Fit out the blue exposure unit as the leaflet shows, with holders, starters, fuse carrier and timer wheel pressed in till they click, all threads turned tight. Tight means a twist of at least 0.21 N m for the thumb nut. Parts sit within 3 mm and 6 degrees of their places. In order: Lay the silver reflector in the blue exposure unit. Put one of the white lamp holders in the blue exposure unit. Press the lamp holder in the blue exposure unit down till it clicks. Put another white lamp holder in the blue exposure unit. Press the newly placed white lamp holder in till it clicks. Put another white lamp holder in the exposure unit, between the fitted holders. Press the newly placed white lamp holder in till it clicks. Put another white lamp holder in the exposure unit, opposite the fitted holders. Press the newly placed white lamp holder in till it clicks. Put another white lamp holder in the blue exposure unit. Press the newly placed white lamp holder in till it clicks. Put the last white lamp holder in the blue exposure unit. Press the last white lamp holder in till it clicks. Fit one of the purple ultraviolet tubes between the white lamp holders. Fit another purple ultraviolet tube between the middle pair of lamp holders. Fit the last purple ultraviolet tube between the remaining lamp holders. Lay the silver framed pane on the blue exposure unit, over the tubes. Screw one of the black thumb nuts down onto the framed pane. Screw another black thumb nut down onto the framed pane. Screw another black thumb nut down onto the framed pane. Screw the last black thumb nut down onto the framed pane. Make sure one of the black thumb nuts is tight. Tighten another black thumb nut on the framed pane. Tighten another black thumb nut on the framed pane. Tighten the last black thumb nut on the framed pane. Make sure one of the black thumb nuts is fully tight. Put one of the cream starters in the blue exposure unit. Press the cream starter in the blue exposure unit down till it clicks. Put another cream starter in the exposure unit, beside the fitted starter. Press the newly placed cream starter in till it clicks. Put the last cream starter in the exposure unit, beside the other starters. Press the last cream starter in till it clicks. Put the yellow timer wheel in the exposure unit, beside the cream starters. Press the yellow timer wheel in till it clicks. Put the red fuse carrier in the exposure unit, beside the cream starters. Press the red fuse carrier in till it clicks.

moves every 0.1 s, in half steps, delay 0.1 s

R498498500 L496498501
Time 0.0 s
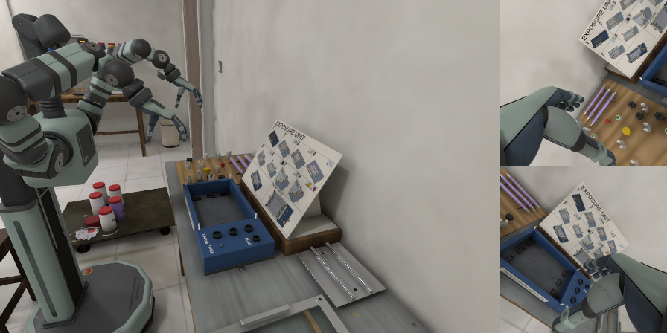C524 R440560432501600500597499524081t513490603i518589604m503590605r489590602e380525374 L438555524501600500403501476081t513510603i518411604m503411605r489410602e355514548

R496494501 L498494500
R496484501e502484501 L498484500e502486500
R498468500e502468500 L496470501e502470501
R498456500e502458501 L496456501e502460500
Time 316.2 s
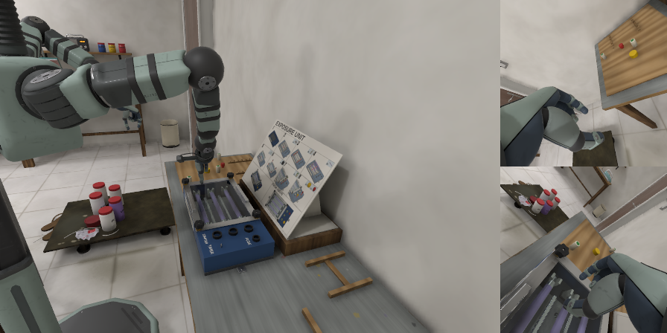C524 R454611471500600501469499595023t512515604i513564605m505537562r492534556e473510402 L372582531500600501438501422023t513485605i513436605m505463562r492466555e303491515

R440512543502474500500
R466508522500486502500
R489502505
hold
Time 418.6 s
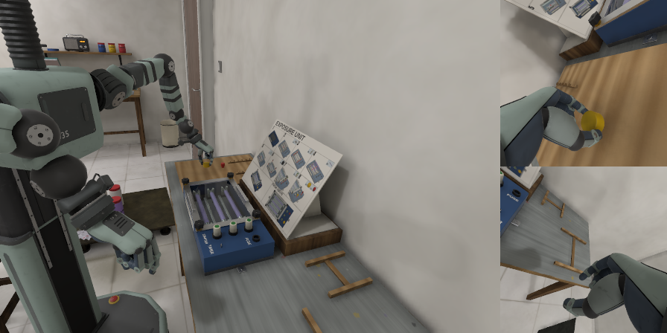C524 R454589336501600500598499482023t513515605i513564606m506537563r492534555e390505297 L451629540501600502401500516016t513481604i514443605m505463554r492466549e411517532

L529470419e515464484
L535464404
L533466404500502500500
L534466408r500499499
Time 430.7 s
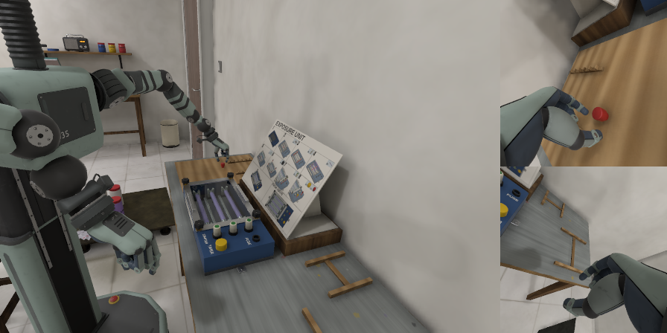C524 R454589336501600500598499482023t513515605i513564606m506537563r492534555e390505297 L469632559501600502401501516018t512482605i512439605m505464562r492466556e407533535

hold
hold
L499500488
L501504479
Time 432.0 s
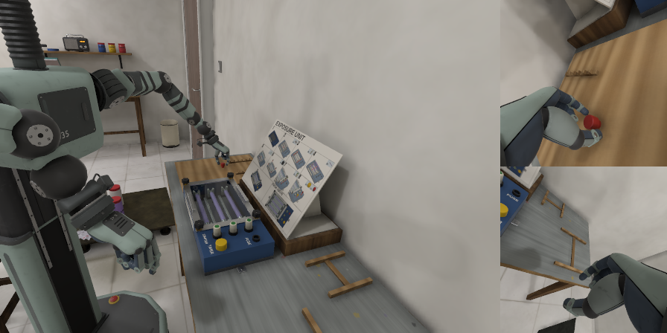C524 R454589336501600500598499482023t513515605i513564606m506537563r492534555e390505297 L469635555501600502401500516016t512480605i513440605m505464562r492466556e405535536

Lt500495500i500505500
Lt500495500i500505500
Lt500495500i500506500
Lt500496499i500504499r500500499
Lt501491497i502509497m500500499r500500498
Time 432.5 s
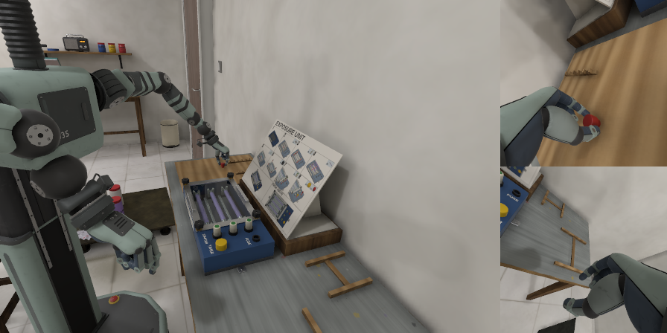C524 R454589336501600500598499482023t513515605i513564606m506537563r492534555e390505297 L469635555501600502401500516008t512475605i512445606m505464562r492466556e405535536

Lt501486495i502514495m500500497r500500497
Lt501485494
L497492497t501484495i502514496m500500497r500500498
L497482497m500500497r500500498
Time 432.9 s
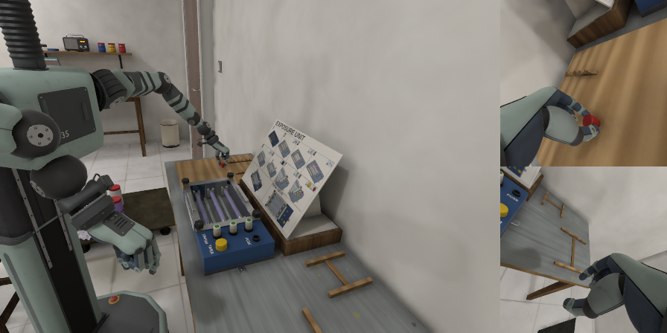C524 R454589336501600500598499482023t513515605i513564606m506537563r492534555e390505297 L469635555501600502401500516006t512474604i513446605m505464560r492466553e405535536

L498466499r500500498
L496454501t502486496i503515495m500500497r500500498
L496466499
L496488499m500500497r500500498
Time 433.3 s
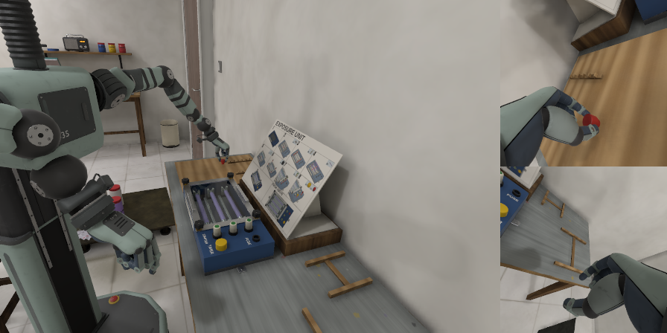C524 R454589336501600500598499482023t513515605i513564606m506537563r492534555e390505297 L470629555501600502401501516006t512473604i513445606m505464557r492466551e409527534

hold
hold
L507480457i501515495m500499499r500499498
L513460415
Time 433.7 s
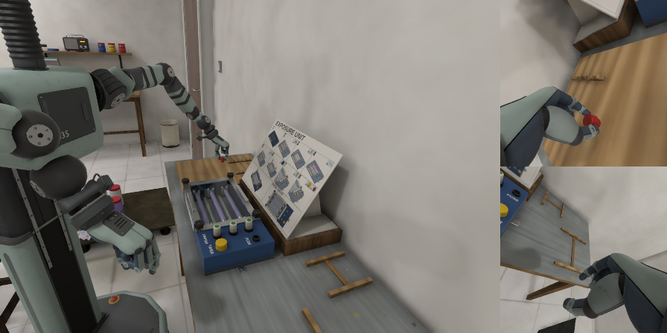C524 R454589336501600500598499482023t513515605i513564606m506537563r492534555e390505297 L469628555501600501401501516006t512474605i514446606m505464554r492466549e410526534

L516452402
L516454402
L517456404t503485495m500499499r499499499
L517458404
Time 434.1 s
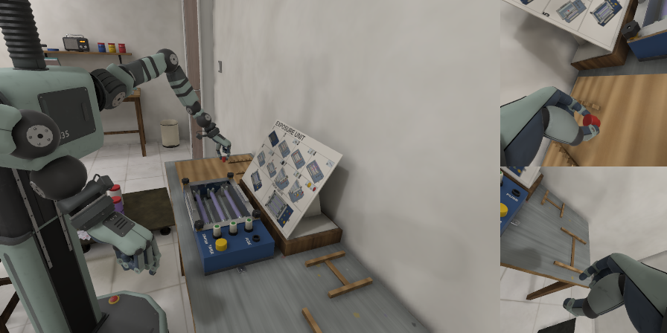C524 R454589336501600500598499482023t513515605i513564606m506537563r492534555e390505297 L474619535501600502401501516007t512474605i513446605m505463553r492465548e416511528

L517458404e517452467
L519456403500502500500e515456468
L518460401
L520466401
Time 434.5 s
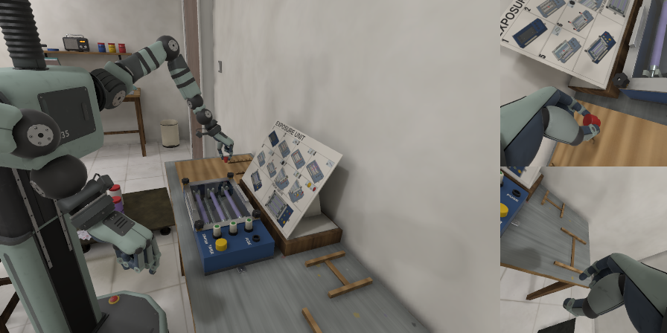C524 R454589336501600500598499482023t513515605i513564606m506537563r492534555e390505297 L478610514501600502401501516007t513474605i513446605m505462552r491464547e420500520

L522472398
L523478396
L524486398
L526492398
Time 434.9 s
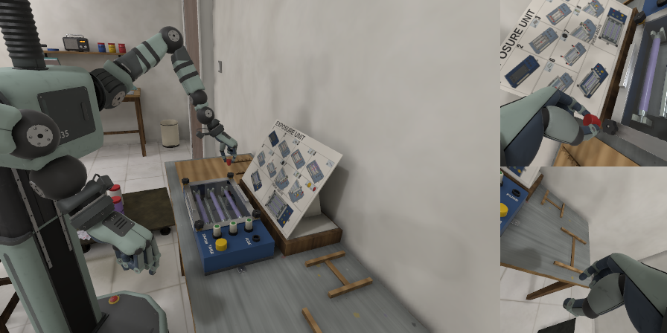C524 R454589336501600500598499482023t513515605i513564606m506537563r492534555e390505297 L483604492502600502401501517007t513474605i513446605m505462552r491464547e427494510

L526496400
L526498398
L527498397
L527498397
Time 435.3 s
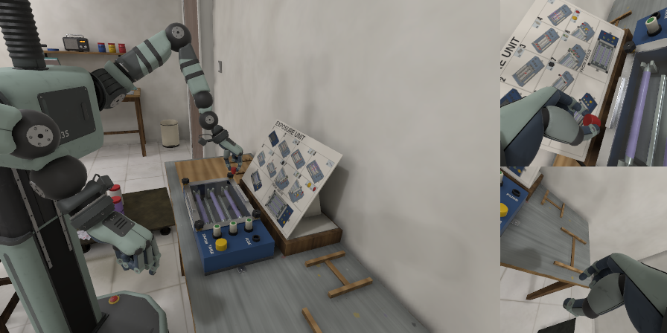C524 R454589336501600500598499482023t513515605i513564606m506537563r492534555e390505297 L490603469502600501401501517007t513474605i513446605m505462552r491464547e438492494

L526498398
L528498399e526514418
L528498399500502500500e521518421
L526498400e516520420
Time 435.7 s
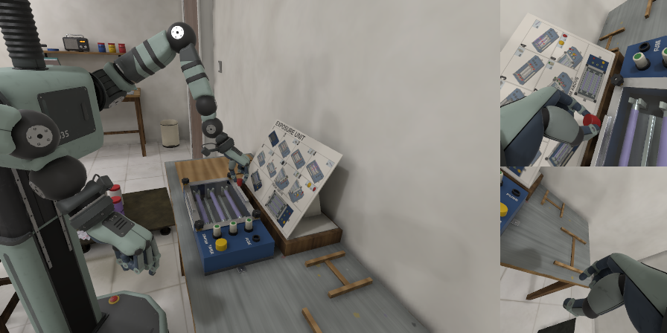C524 R454589336501600500598499482023t513515605i513564606m506537563r492534555e390505297 L496603445502600501401501517007t513474605i513446605m505462552r491464547e445494474

L526498400
L528498399
L527500397
L526506400
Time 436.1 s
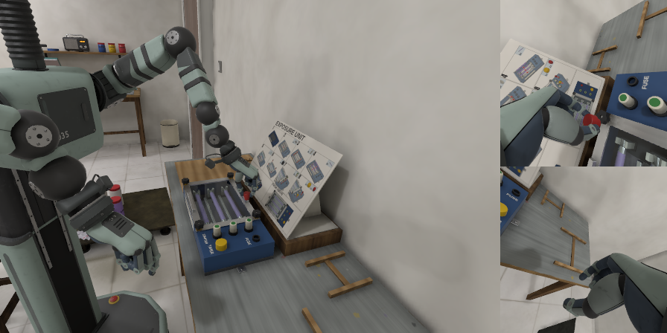C524 R454589336501600500598499482023t513515605i513564606m506537563r492534555e389505297 L503602423501600501402501518007t513474605i513446605m505462552r491464547e448498457

L526524408
L523544421
L512558452500502498500
L502560483
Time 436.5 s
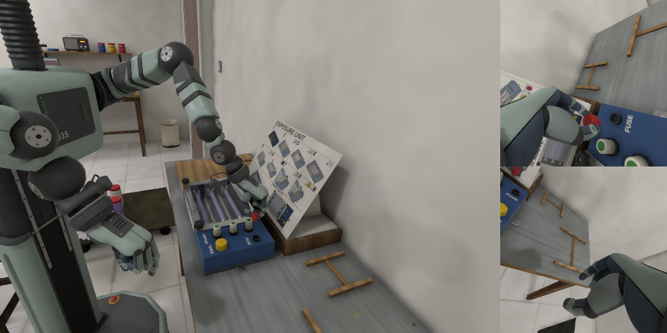C524 R454589336501600500598499482023t513515605i513564606m506537563r492534555e389505297 L509608401501600501402501518007t513474605i513446605m505462552r491464547e449510441

L500538500
L499510504
hold
hold
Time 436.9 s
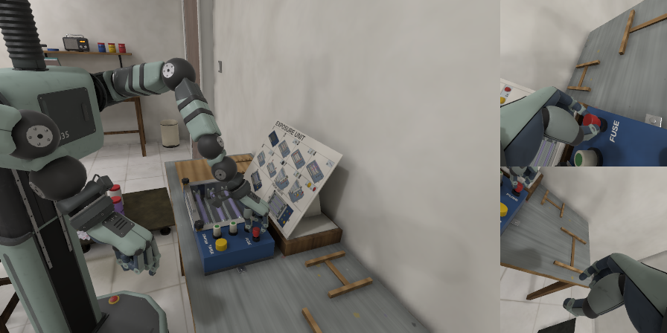C524 R454589336501600500598499482023t513515605i513564606m506537563r492534555e390505297 L510617399502600501402502518007t513474605i513446605m505462552r491464547e450517438

hold
hold
L499500504
L501500506
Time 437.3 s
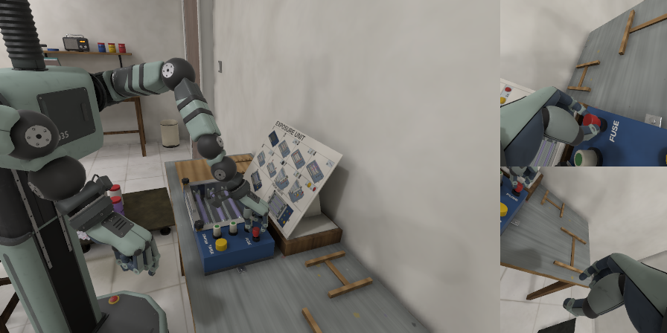C524 R454589336501600500598499482023t513515605i513564606m506537563r492534555e389505297 L509617399502600501402502519007t513474605i513446605m505462552r491464547e450517438

L499498506
hold
hold
hold
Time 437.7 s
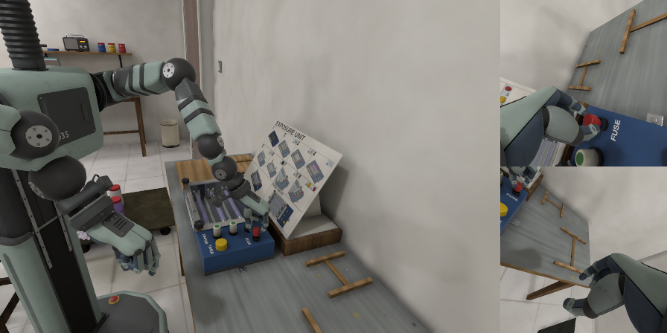C524 R454589336501600500598499482023t513515605i513564606m506537563r492534555e389505297 L510617400502600501402502518007t513474605i513446605m505462552r491464547e450517438

L498502500t501483494i502517494
L500506500t502481493i503519493
L499508502500500502500t501480493i503520493
L499508502t502480493
L499508502i503520492
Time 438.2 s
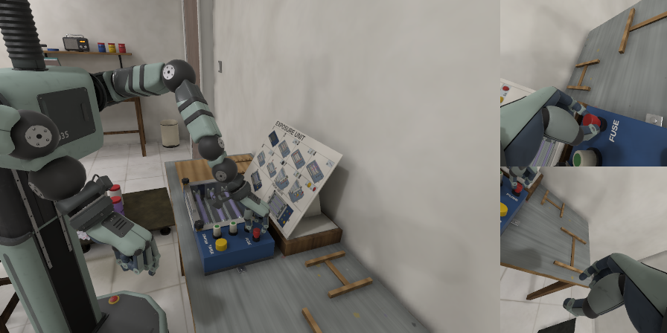C524 R454589336501600500598499482023t513515605i513564606m506537563r492534555e389505297 L510618399501600501402501518007t513473605i513446605m505462552r491464547e450518438

L497508503
L497504503
hold
hold
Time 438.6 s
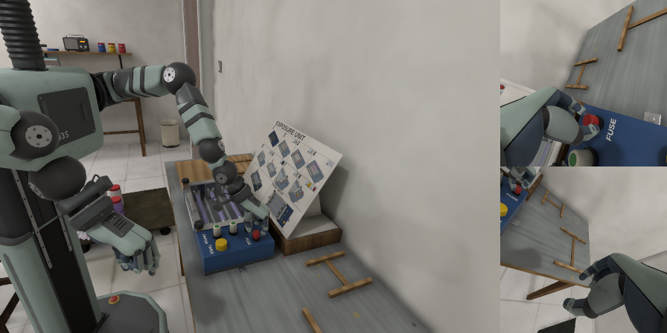C524 R454589336501600500598499482023t513515605i513564606m506537563r492534555e389505297 L510620399501600501402501518007t513473605i513446605m505462552r491464547e451520438

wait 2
Lt501490497i502510497
Lt500501500i500501500
Li500499500
Lt500501500
Li500499500
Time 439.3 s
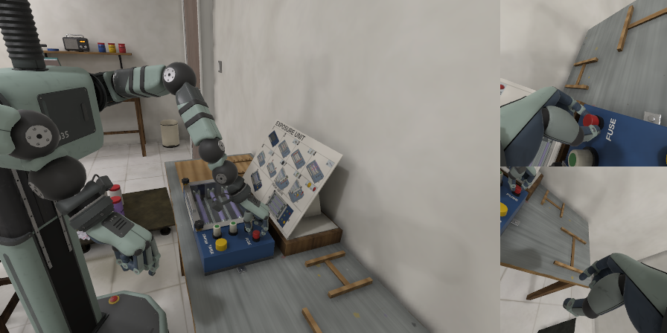C524 R454589336501600500598499482023t513515605i513564606m506537563r492534555e389505297 L510620399501600501402501518009t513475605i512445606m505462552r491464547e451520438

Lt500501500
Lt500504500i500496500
hold
Lt500504500i500498500m500501502r500501501
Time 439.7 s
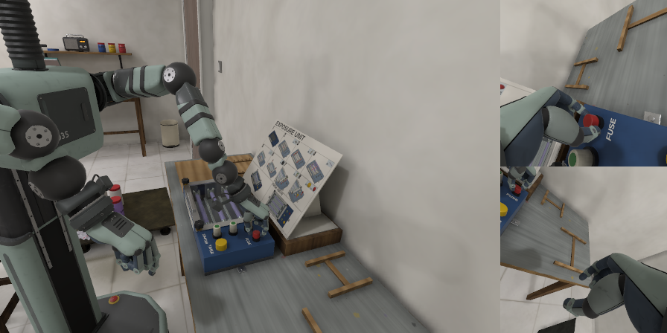C524 R454589336501600500598499482023t513515605i513564606m506537563r492534555e389505297 L510620399501600501402501518011t513476605i512443606m505462552r491464547e451520438

Lt500502500i500501500m500501505r500501504
L499494502m500502506r500500505
L499486502m500501506r500500505
L499482502m500501504r501501504
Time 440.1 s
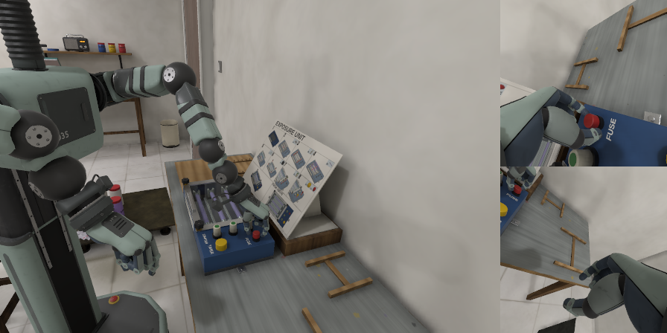C524 R454589336501600500598499482023t513515605i513564606m506537563r492534555e389505297 L510619399501600501402501519015t513480605i512442606m505463556r491465550e451520438

L500480502498500499500r501501503
L510484500m500500502r500501503
L524490497
L524500497r500500501
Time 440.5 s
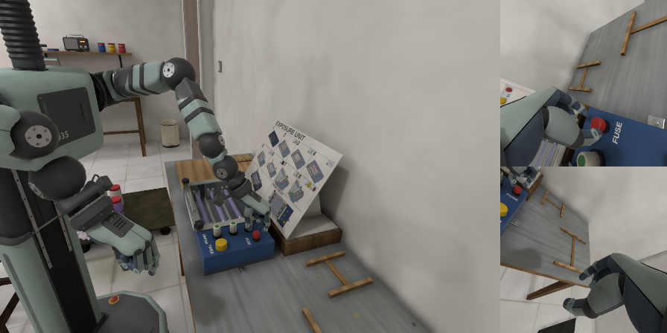C524 R454589336501600500598499482023t513515605i513564606m506537563r492534555e389505297 L511616399502600500402502518014t513480605i513442606m505464560r492466554e450517438

L512506499m500499501
L500510502m500499501
L499512502
L497518503t500499500
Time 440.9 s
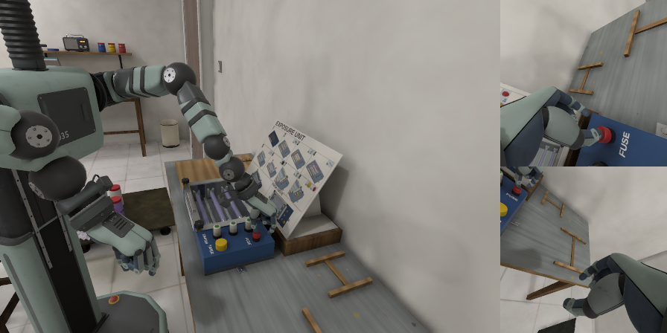C524 R454589336501600500598499482023t513515605i513564606m506537563r492534555e389505297 L515616398502600500402502518015t513480605i513442606m505464562r492466555e451520438

L497524505
L497526505t500498500
L497526505t500497500
hold
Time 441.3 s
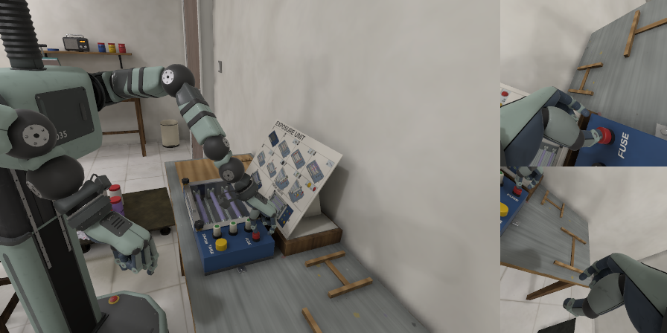C524 R453589336501600500598499482023t513515605i513564606m506537563r492534555e390505297 L515617398502600500402502518016t512481605i513442606m505463562r492466555e451522437

hold
Lt500497500i500498500
Lt500501500i500495500
Lt500505500i500492500
L496526507t501507500i500492500
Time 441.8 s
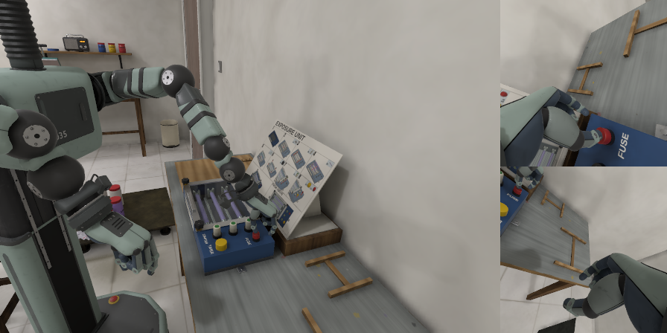C524 R453589336501600500598499482023t513515605i513564606m506537563r492534555e390505297 L515617398501600500402501518019t512482604i513439606m505463562r492466555e451522437

Lt501508500
Lt501508500
Lt500508501
Lt500508501
L489522507t500509501
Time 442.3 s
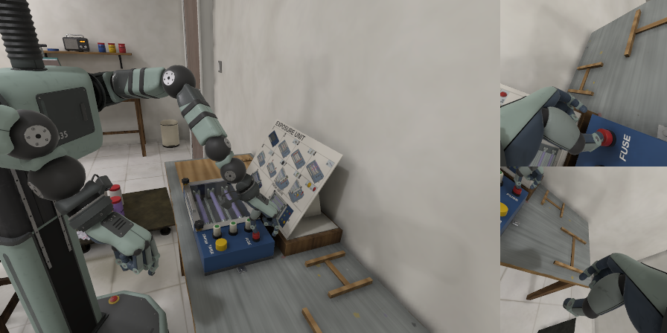C524 R454589336501600500598499482023t513515605i513564606m506537563r492534555e390505297 L516617398502600500402502518025t513486603i513433606m505463562r492466555e451522437

L489512507
L487496507t500510501
L475476516t500511501
L464454529t500503501
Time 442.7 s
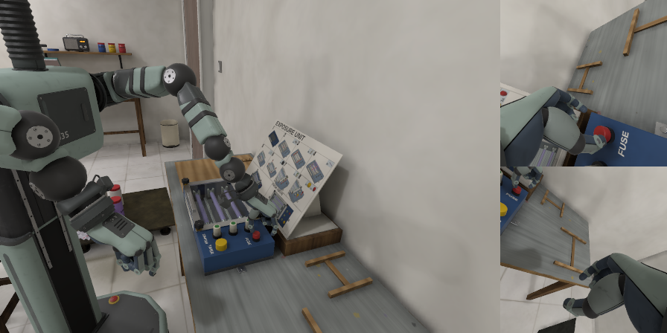C524 R454589336501600500598499482023t513515605i513564606m506537563r492534555e390505297 L514617399501600500402501519032t513492604i513433606m505463562r492466555e451521438

L447444539t500496500
L437444547
L434446552t500495500
L434450552e479434544
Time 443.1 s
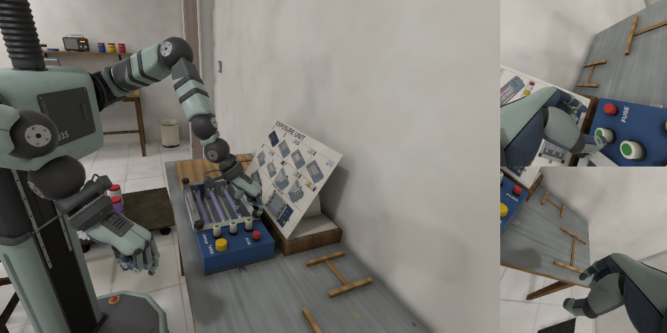C524 R454589336501600500598499482023t513515605i513564606m506537563r492534555e389505297 L502605407502600500402502519030t513491605i513432606m505463562r492466555e448504444

L432452553e475440545
L436454550e473444541
L460470530e483468523
L486490509e495494505
